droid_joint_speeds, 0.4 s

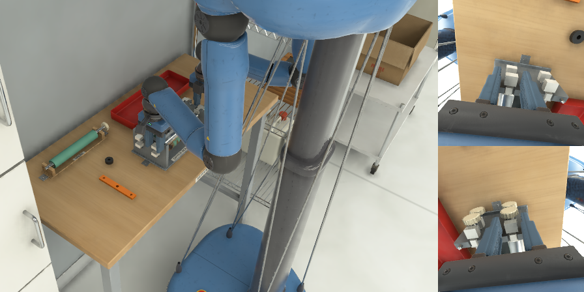R joints -18 -15 112 0 -97 -72, 329 -135 923, 0 0 -100, -100 0 0, 34. L joints -19 -15 112 0 -97 -71, 328 132 923, 0 0 -100, 100 0 0, 34. Torso joints 838. Base. Camera -388 1014 1992, 35 -64 -68, -83 -55 9

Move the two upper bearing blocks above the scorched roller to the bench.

[0.00, 0.00, 0.00, 0.00, 0.00, 0.00, 0.84, 0.00, 0.00, 0.00, 0.00, 0.00, 0.00, 0.89, 0.000, 0.000, 0.000, 0.000]
